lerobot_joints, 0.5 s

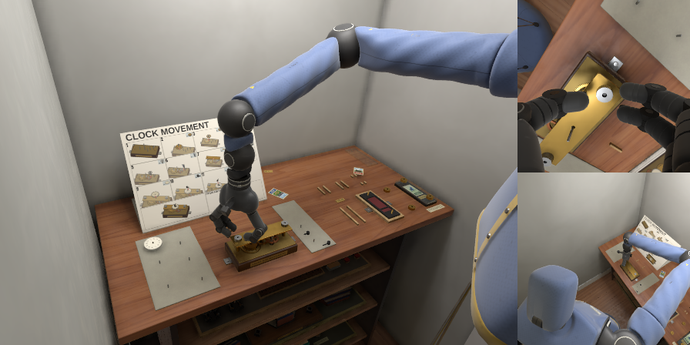R joints 86 22 -105 100 -74 -7 165, 709 -15 949, 0 0 -100, 100 6 0, 34, tips 0 -29 159, 15 27 160, -15 27 161. Torso joints 869. Base. Camera 293 612 1630, 42 -74 -53, -86 -52 4
{"j1.pos": 86.1, "j2.pos": 21.8, "j3.pos": -105.0, "j4.pos": 100.1, "j5.pos": -74.4, "j6.pos": -6.6, "j7.pos": 164.6, "grip.pos": 22, "thumb_x.pos": 0.0, "thumb_y.pos": -28.9, "thumb_z.pos": 159.0, "index_x.pos": 15.2, "index_y.pos": 27.2, "index_z.pos": 160.4, "middle_x.pos": -15.2, "middle_y.pos": 27.2, "middle_z.pos": 160.7, "t1.pos": 868.8, "forward.pos": 0.0, "left.pos": 0.0, "turn_left.pos": 0.0}

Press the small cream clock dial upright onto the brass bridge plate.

{"j1.pos": 89.8, "j2.pos": 16.6, "j3.pos": -110.1, "j4.pos": 90.5, "j5.pos": -69.9, "j6.pos": -0.4, "j7.pos": 116.7, "grip.pos": 35, "thumb_x.pos": 0.0, "thumb_y.pos": -38.6, "thumb_z.pos": 163.7, "index_x.pos": 15.2, "index_y.pos": 37.1, "index_z.pos": 164.9, "middle_x.pos": -15.2, "middle_y.pos": 37.2, "middle_z.pos": 165.1, "t1.pos": 870.6, "forward.pos": 0.0, "left.pos": 0.0, "turn_left.pos": 0.0}
